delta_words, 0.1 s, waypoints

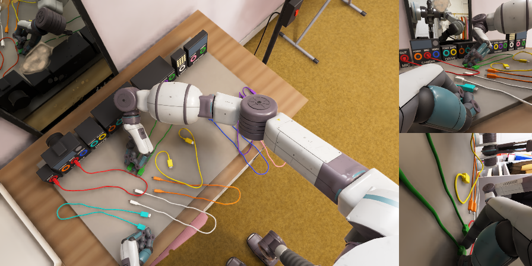R -258 1066 227, -49 64 -59, 75 -3 -66, 4, tips 21 42 153, 23 78 156, 9 54 93. L -187 1101 -30, 31 81 50, 53 28 -80, 0, tips 48 -79 126, 30 -53 80, 8 -50 80. Base. Camera 1095, 0 95 31, 100 0 0

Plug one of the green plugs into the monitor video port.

R left 3 down 4 away 1 tipaway 0 close 4t501516495i503481493m500499496 L down 10 tipright 2t499499499i500500500m500501502 B500500500
